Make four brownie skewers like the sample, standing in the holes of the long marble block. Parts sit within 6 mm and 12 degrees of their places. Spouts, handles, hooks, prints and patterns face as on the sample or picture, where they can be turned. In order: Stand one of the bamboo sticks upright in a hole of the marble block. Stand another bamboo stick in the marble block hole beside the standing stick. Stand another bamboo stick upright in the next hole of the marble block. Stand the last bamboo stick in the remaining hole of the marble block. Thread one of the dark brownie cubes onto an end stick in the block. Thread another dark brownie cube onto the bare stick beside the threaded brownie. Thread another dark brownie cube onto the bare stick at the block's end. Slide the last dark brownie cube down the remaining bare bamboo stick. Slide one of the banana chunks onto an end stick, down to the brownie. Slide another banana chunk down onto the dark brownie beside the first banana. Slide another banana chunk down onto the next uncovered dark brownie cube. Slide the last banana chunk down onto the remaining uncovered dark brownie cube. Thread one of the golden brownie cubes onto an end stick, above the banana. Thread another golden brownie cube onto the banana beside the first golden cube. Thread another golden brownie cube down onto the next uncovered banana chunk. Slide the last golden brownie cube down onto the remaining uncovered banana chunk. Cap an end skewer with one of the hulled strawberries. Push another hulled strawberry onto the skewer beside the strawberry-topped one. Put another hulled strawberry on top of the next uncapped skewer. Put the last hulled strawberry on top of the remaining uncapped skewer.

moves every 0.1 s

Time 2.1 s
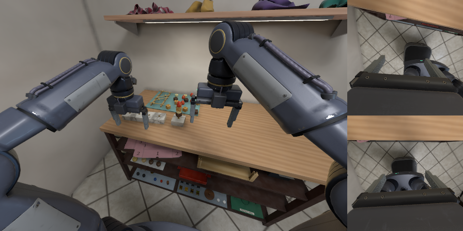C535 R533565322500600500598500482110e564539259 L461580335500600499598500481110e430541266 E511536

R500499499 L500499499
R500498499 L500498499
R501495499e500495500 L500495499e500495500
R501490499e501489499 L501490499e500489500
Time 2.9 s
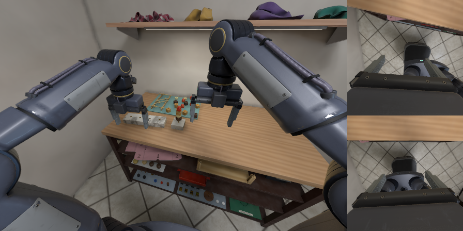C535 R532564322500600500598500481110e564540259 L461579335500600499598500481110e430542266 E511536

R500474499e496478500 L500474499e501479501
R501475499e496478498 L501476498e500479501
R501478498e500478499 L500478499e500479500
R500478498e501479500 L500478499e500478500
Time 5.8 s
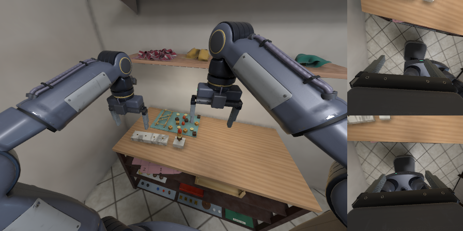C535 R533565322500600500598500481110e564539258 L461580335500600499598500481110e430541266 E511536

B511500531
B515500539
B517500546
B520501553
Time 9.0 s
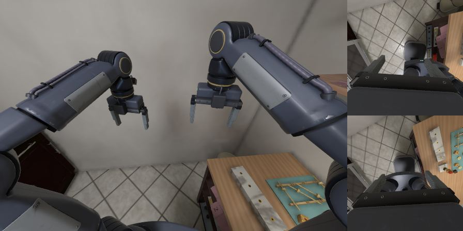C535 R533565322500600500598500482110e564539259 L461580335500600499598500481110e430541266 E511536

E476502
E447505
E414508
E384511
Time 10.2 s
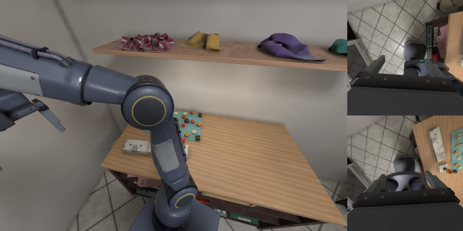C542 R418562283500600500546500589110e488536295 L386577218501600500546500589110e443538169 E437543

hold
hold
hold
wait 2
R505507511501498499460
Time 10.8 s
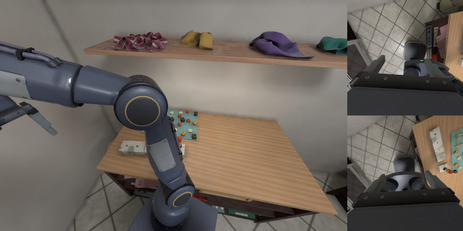C542 R417562281500600500543500590110e486536295 L386577215501600500544500590110e445538167 E436543

R509516523501497497460
R513525534501495495460
R514529540502494494460
R515532544502494494460
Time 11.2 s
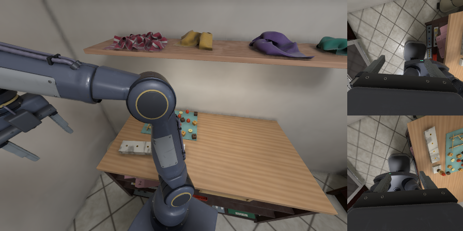C542 R421572294507600502537495593071e491536300 L386577215501600500544500590110e445538167 E436543

R515531543502494494460
R515531543502494494465
R515531543503493494500
R516532544503493494500
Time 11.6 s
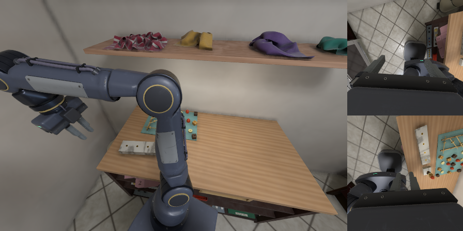C542 R427586313515599506527490596022e495537305 L386577215501600500544500590110e445538167 E436543

R516531543502494494500
R515531543502494494500
R515531543503493494500
R515532543503493494500
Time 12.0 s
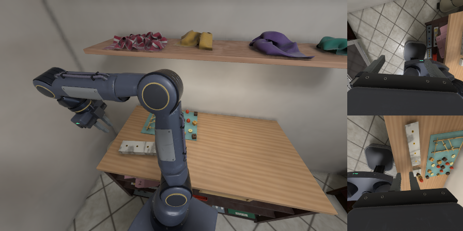C542 R433600331523597511517485597022e495538308 L386577215501600500544500590110e445538167 E436543

R515531543502494494500
R514532543502494494500
R514531543503494494500
R514530543503494494500
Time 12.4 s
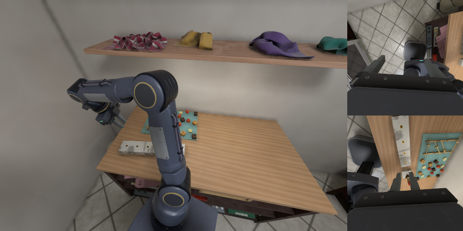C542 R439614350531594517506480598022e491540311 L386577215501600500544500590110e445538167 E436543

R515531542502493494500
R515532543502493494500
R515531543503494494500
R514531543503494494500
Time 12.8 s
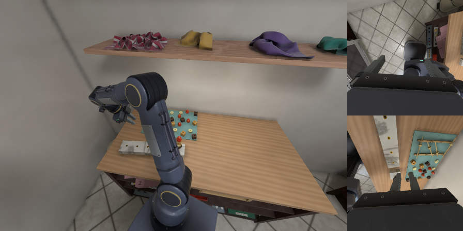C542 R445628369538590523495478597022e483544317 L386577215501600500544500590110e445538167 E436543

R514531542503493494500
R514530542503493495500
R514530543503494495500
R514531543502494494500
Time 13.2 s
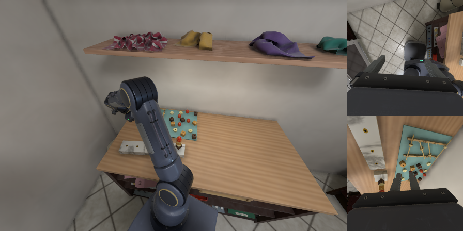C542 R450640385543586529485476596022e475551325 L386577215501600500544500590110e445538167 E436543

R513531543502493494500
R513531543503493494500
R513530542503494495500
R513530542503494495500
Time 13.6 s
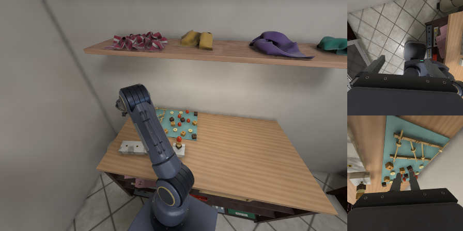C542 R456655406548580536472475593022e467563334 L386577215501600500544500590110e445538167 E436543

R514531544503493494500
R513531542503493494500
R514531543503493494500
R513531543503494495500
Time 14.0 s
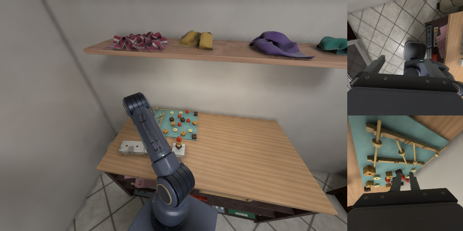C542 R462669425552574543461475589022e463579344 L386577215501600500544500590110e445538167 E436543

R512529541502494495500
R510524534502494495500
R507516524502496497500
R504508512502498499500
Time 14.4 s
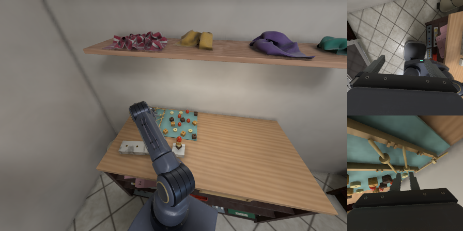C542 R467680440553569549453477585022e463596351 L386577214501600500544500590110e445538167 E436543

R501502503501499500500
hold
hold
hold
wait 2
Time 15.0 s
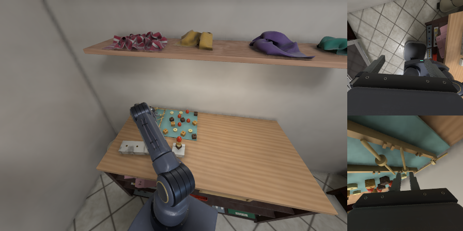C542 R467681441553569550452476584022e463597352 L386577215501600500544500590110e445538167 E436543

R500497499
hold
hold
hold
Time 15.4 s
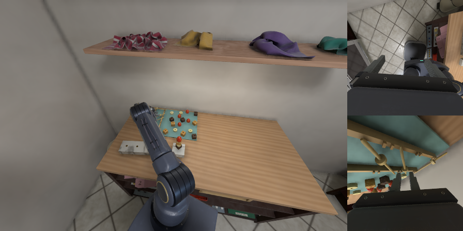C542 R467680441553569550452476584022e463597352 L386577215501600500544500590110e445538167 E436543

R498508500500499500500
R496516501
R496519502500499500500
R498516502
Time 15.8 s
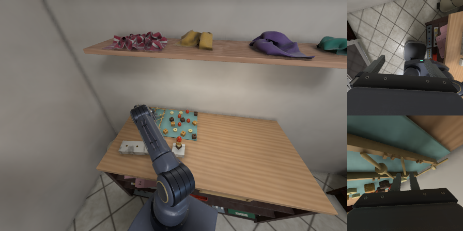C542 R465686442552569550451476584022e462602353 L386577215501600500544500590110e445538167 E436543

R499510501
hold
R500499499
R501499499500500500478
hold
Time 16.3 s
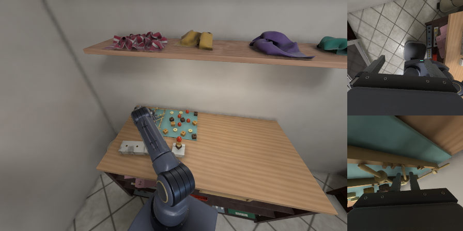C542 R465689442552569550451476584022e462605353 L386577214501600500544500590110e445538167 E436543

hold
hold
hold
hold
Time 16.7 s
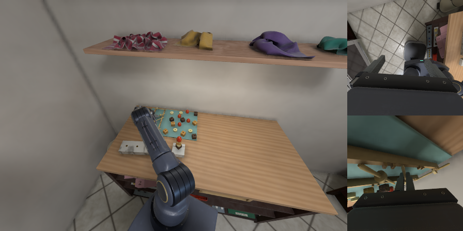C542 R465689442552569550451476584005e462605353 L386577215501600500544500590110e445538167 E436543

R500496499
R500485498
R498473495
R492469484500500502500
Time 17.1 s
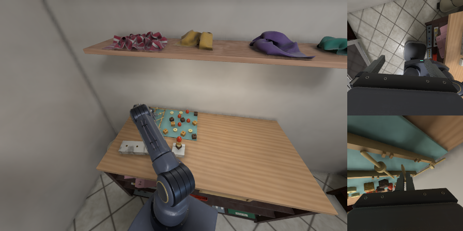C542 R464681441552569551451476584005e462600352 L386577214501600500544500590110e445538167 E436543

R487472475498500504500
R487482477495501509500
R490491483492501514500
R490495481491501516500
